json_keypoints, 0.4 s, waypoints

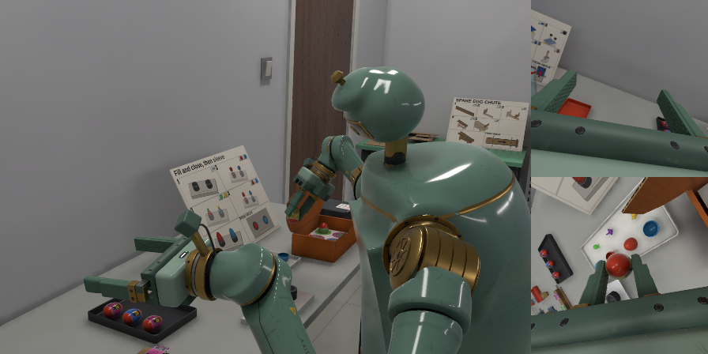R 285 -520 160, 54 13 -83, -64 -58 -50, 32. L 553 247 323, 94 -35 -7, -34 -93 13, 110. Base. Camera 336 1022 650, 2 -97 -24, -100 -3 2
{"right": {"points": [220.7, -535.8, 260.1, 301.8, -504.4, 173.3, 268.3, -534.8, 146.9]}, "left": {"points": [441.0, 288.5, 331.1, 531.4, 186.3, 331.4, 575.0, 307.5, 313.9]}, "base": [0.0, 0.0, 0.000]}

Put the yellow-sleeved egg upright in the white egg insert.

{"right": {"points": [133.4, -586.0, 243.6, 210.6, -585.2, 148.5, 187.1, -628.1, 141.9]}, "left": {"points": [441.1, 288.3, 330.8, 531.6, 186.2, 331.1, 575.1, 307.4, 313.6]}, "base": [0.0, 0.1, 0.000]}
